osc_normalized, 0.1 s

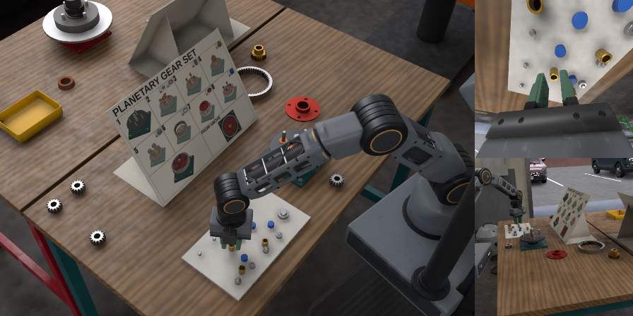R 310 471 48, 0 0 -100, -71 -71 0, 23. Base. Camera -256 920 1189, 50 -42 -76, -63 -77 0

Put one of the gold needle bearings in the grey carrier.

[-0.001, 0.001, -0.035, 0.000, 0.000, 0.000, 0.51, 0.000, 0.000, 0.000]
